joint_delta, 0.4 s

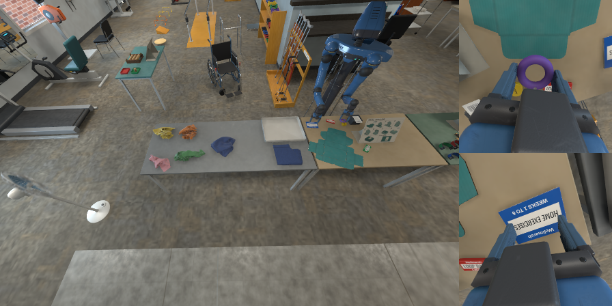R joints -35 23 75 -1 -92 9, 501 77 71, 8 4 -100, 45 -89 0, 80. L joints 25 -13 135 0 -108 -16, 348 340 167, 22 10 -97, 17 -98 -7, 65. Torso joints 745. Base. Camera 2254 318 1589, -37 -40 -84, -69 72 -4

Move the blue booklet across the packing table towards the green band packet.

R496638239509618401500 L500499502500500500490
